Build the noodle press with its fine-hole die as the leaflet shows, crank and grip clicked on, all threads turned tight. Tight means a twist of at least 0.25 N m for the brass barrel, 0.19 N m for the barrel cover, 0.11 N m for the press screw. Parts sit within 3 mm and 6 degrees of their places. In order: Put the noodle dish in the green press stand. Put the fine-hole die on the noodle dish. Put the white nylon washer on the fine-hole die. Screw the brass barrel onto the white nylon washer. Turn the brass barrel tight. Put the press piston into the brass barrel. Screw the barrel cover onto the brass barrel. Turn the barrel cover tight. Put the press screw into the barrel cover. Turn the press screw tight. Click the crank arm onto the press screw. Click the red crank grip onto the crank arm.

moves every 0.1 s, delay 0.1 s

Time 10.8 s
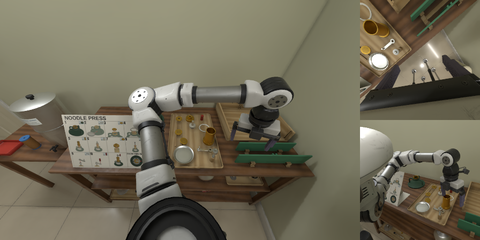C543 R568595322513599504589491454110e473554333

hold
R492496504504497500500
R480490510509492501500
R468482516515487501500
R461478519518484500500
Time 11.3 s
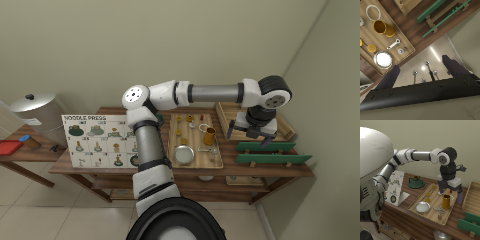C543 R561591326511598517593496463110e467549329

R457476521520483499500
R455475522521483499500e463482472
R456475522521484498500
R457476521520484497500
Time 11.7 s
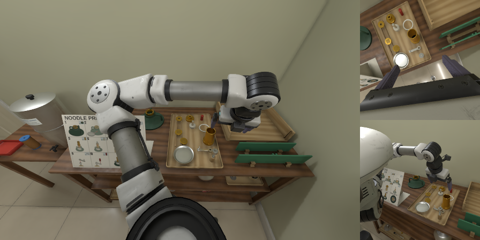C543 R543581335505589546599502485110e452541318

R464480517517487497500
R474485512513491498500
R486491507507495499500
R494497503503498500500
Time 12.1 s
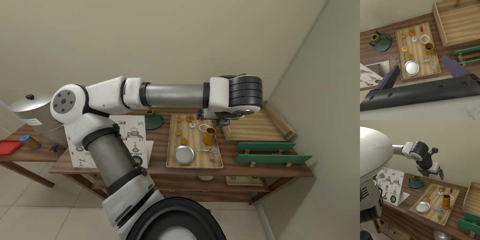C543 R532575340501578562600500500110e442539309

hold
hold
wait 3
R500499500
R500494500e501495502
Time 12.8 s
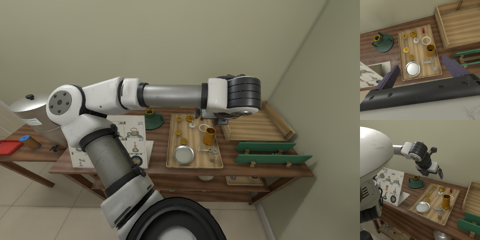C543 R531575340500578563600500500110e442539309

R500485500e501486502
R501479500e501478501
R500478500e501477500
R500481500e501481500
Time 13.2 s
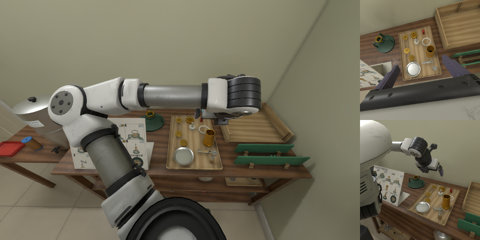C543 R531575340500578563600500500110e442539309

R500488500e501488500
hold
hold
hold
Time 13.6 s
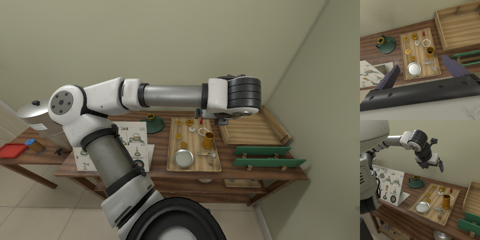C543 R531575340500578563600500500110e442540309

B502503498
B507510494
B514520489
B520528485
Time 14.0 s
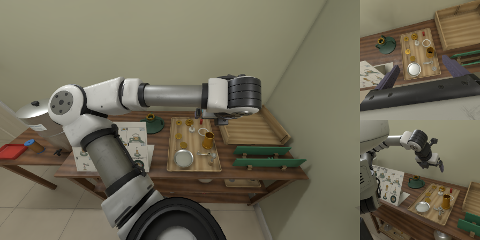C543 R531574340500578563600500500110e442540309

B523534482
B525535480
B523533481
B520528484
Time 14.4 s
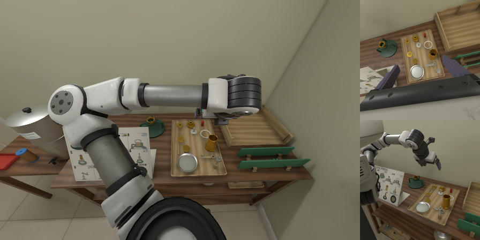C543 R531575340500578563600500500110e442540309

B514520489
B507510495
hold
hold
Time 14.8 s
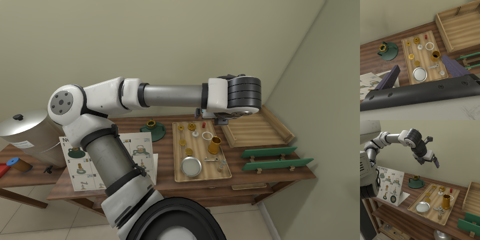C543 R531575340500578563600500500110e443540309

hold
hold
hold
R500500500
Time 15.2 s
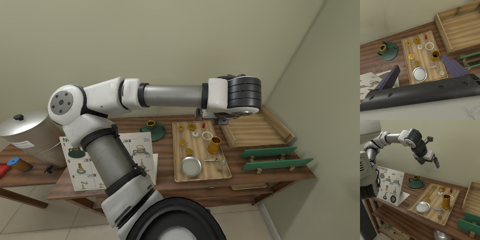C543 R531575340500578563600500500110e442540309

hold
hold
R507511501499503505460
R513522501498506510460
R514534499496508514460
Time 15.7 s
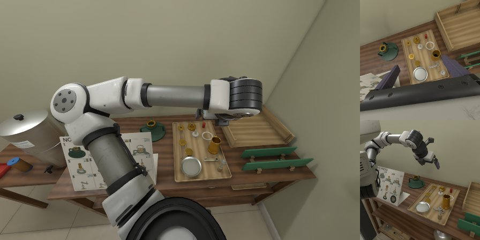C543 R534579340498579562600506496110e446538312

R509540495494509516500
R506543492494510517460
R505543490494510516460
R505544490494510516460
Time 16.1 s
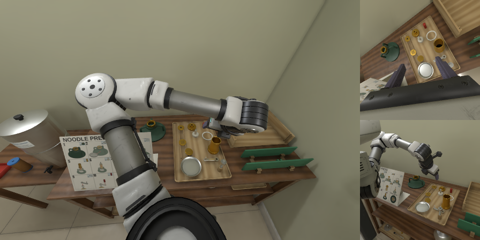C543 R537596338487582556594528481063e457537318

R505544490493510516460
R505544490493510517464
R505543491494511517500e537512521
R505543491494511516500e537516520
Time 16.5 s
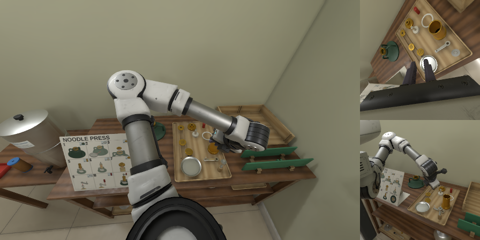C543 R538612334476582552583545467013e467538324

R504544491493510516500e538519519
R504544491493510516500e540521517
R503544490494510516500e539524516
R496547487495509514500
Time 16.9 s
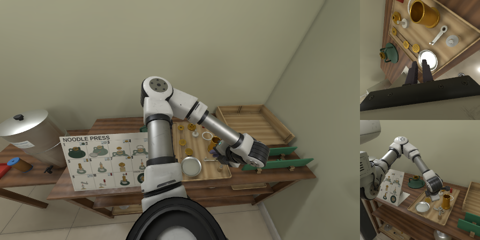C543 R540630331465580548565558451012e483545333

R488550484495507512500
R478548482497504507500
R473543481499502503500
R476532484
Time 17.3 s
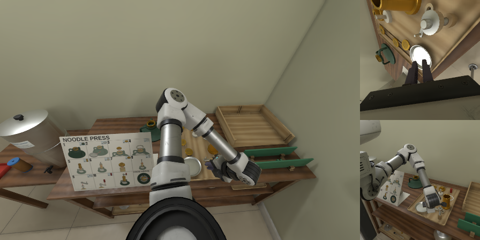C543 R534649324457577548552564443012e494557337

R484521489
R492509495
R497503498
hold
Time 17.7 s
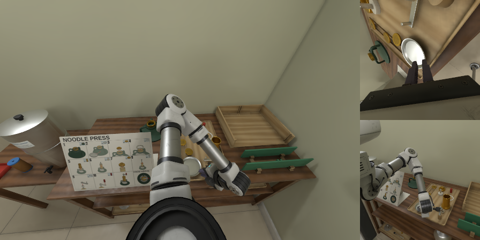C543 R528657320458577548551564443012e493564338

hold
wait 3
R497510503
R495520506
R494523506
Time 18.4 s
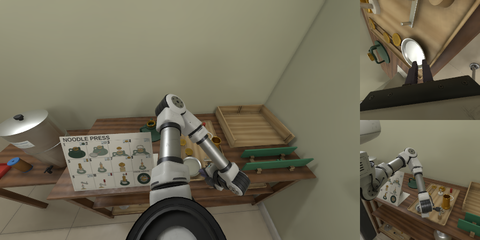C543 R528658321458577548552564443012e492564338

R496518505
R496513504500501500500
R497510503
R498506502
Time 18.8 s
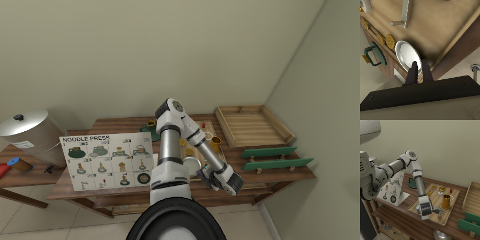C543 R526666323458577548551564442012e492569339

hold
hold
R500500500500500500488
hold
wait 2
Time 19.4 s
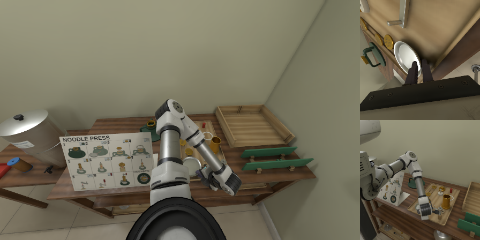C543 R526667323458577548551564442008e492569339

hold
hold
hold
hold
R500487500
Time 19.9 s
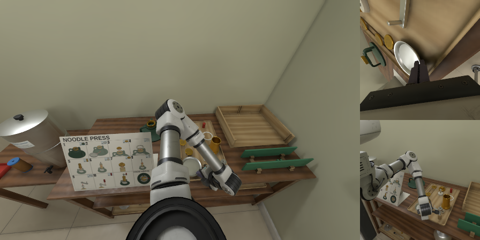C543 R526667323458577548551564442002e492569339

R498473503499499500500
R490466515499495500500
R481469527499491499500
R475473536499488499500
